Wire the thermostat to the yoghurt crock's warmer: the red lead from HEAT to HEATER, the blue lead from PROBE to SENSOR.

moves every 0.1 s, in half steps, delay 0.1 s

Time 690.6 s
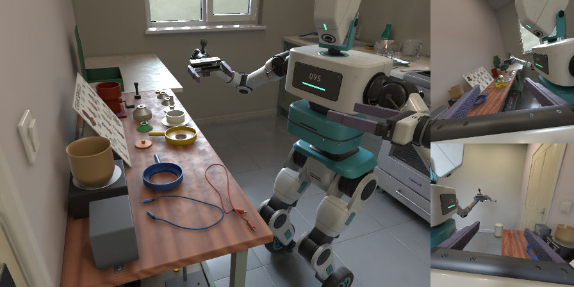C529 R501587538529507405404506471128e540621628 L582576431435507576576509564128e664627413

hold
B504500502
B515500507
B529500513
B542501519
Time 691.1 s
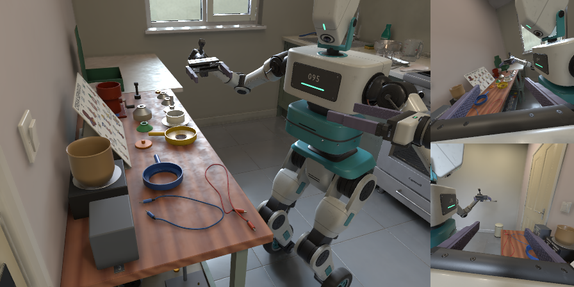C529 R498586535531507405405506470128e537621626 L580576429434507575575510565128e663627412

B552501524
B558501527
B559501527
R499500498 B557502526
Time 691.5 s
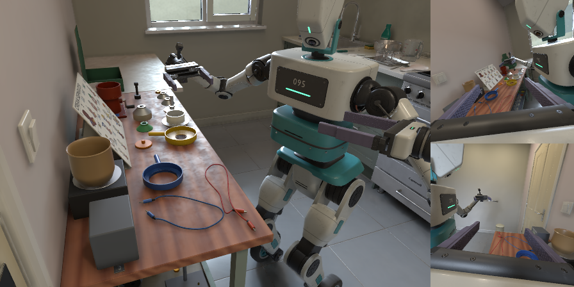C529 R478587512538507408407506463128e513621608 L568576412429507570570509571128e653627403

L503500501 B550502523
B541501519
R502500503 L501498502 B528500513
B514500507
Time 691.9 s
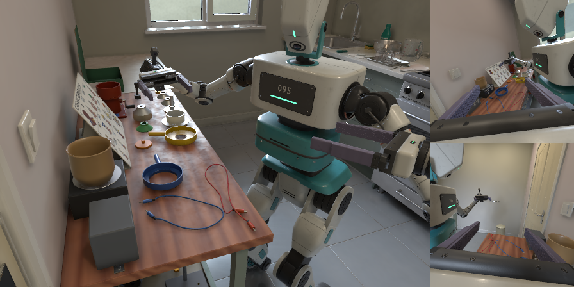C529 R462587490544507410410506456128e489621587 L559577397424507565565509575128e643627393

hold
hold
L501500502
hold
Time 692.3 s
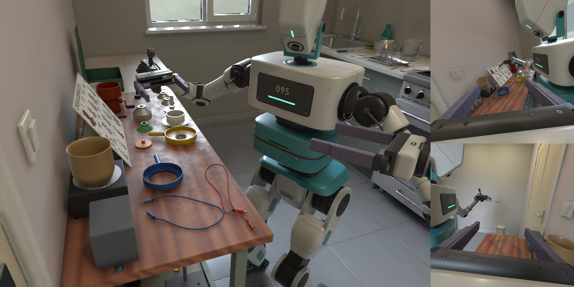C529 R461587488544507411410506456128e485621583 L558576396424507565565510575128e642627391

hold
R502500499
R507506491504498502500
R515512482510494505489
R530522465521490511500
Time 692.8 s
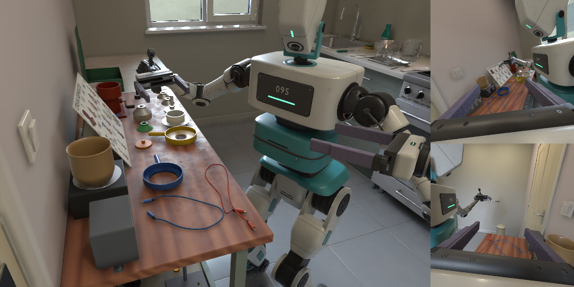C529 R462587487545508411411506455128e485621583 L558576396424507565565509575128e642627391

R541532452527486514460
R542534449528484516460
R541532452526486517469
R540530455525486518460
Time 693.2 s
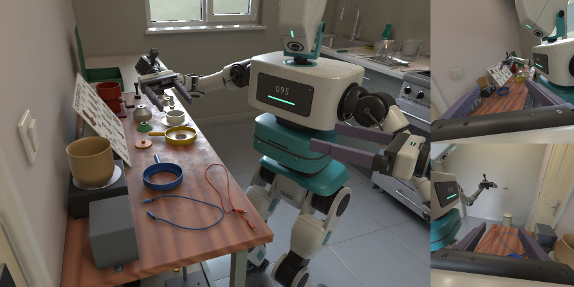C529 R470593478552528419415506448084e477609584 L558576396424507565565509575128e642627391

R533528462520490514463e465412493
R525524468516494511500e472468477
R524522469512494509500e472518461
R525520468512494509500e469542444
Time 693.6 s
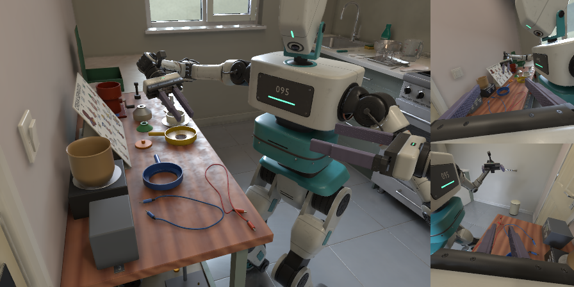C529 R477600470554547430419507442034e469594582 L558576396424507565565509575128e642627391

R535528458515496510500e468544435
R549540445515496510500e468540424
R556548438514498508497
R557548435511502507500
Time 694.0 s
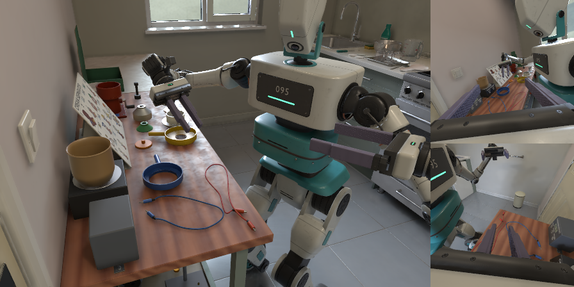C529 R485606460553558438421507439034e462603567 L558576396424507565565509575128e642627391

R557548435510504505500
R558548437510504505500
R557548435509504507500
R555550436508504505500
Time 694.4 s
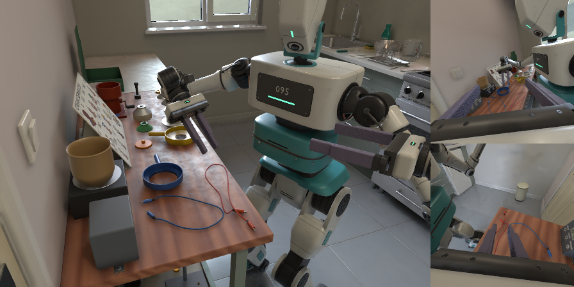C529 R498617446550566443420509441031e458609550 L558576396424507565565509575128e642627391

R552550436505506504500
R550550435501510506500
R549552433498514508500
R548552432495516508500
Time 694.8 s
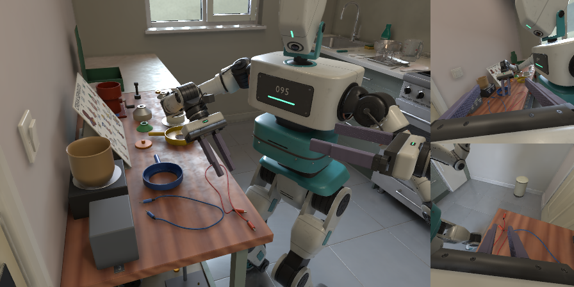C529 R510629431544570444417508445031e458615533 L558576396424507565565509575128e642627391

R543548436495514508500
R536544443497514507500
R528534457498512504500
R518522473497508502500
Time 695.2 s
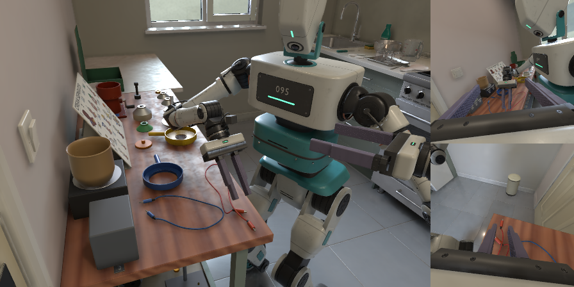C529 R520639417533571438411502454031e464622519 L558576396424507565565509575128e642627391

R508512486
hold
hold
hold
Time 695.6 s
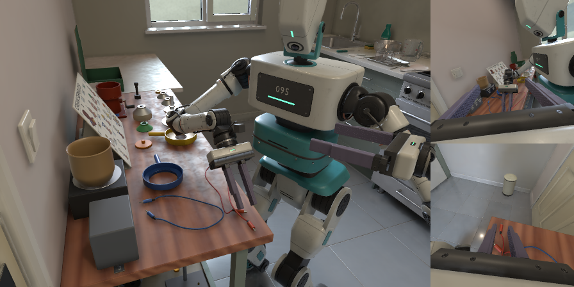C529 R523642413531570436410500457031e466624516 L558576396424507565565509575128e642627391

R500500500
R501502497
R503514493
R507526489501502502495
R510536482
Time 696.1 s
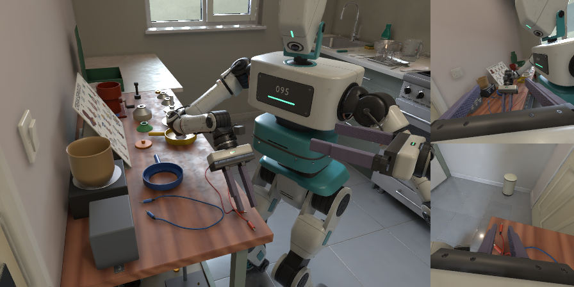C529 R523644412530571436410500457031e467625516 L558576396424507565565509575128e642627391

R511538479500502500500
R507534484
R502524492
R501516497
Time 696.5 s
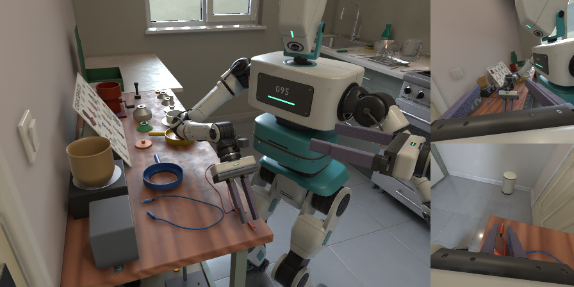C529 R525652409529571436409500458026e470628514 L558576396424507565565509575128e642627391

R502512499
hold
hold
R500500500500500500474
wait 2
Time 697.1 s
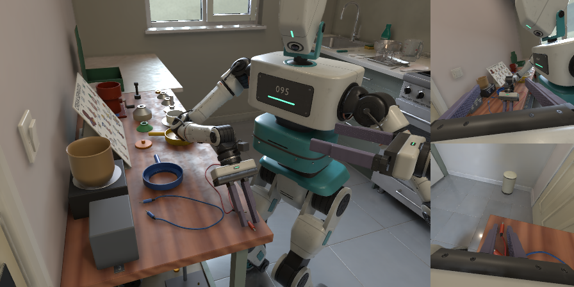C529 R525654408529571436409500458026e471629514 L558576396424507565565509575128e642627391

hold
hold
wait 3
R500492500
R500482500
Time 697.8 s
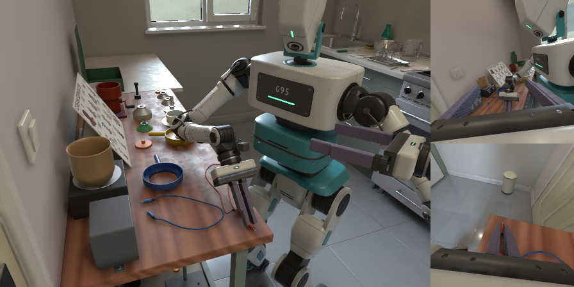C529 R525654408529571436409500458010e471629514 L558576396424507565565509575128e642627391

R498470501500502500500
R494460501500504500500
R480450502497510499500
R465446507496518500500
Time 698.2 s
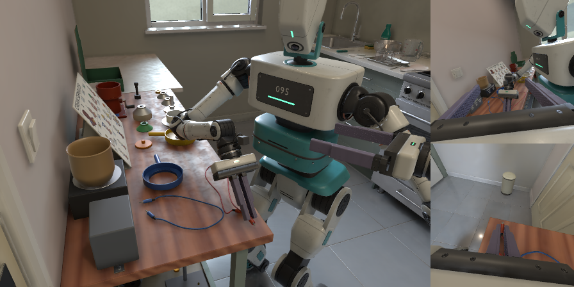C529 R524648409528571435408500460010e469627512 L558576396424507565565509575128e642627391

R443450513494528501500
R426452517492538502500
R415456521491544501500
R409460524492546502500
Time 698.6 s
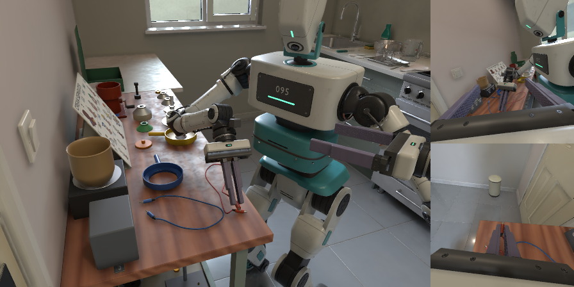C529 R513636411514568428402498479010e466625516 L558576396424507565565509575128e642627391

R408468530497548502500
R408478537500548500500
R407488544505548497500
R406498550508548493500
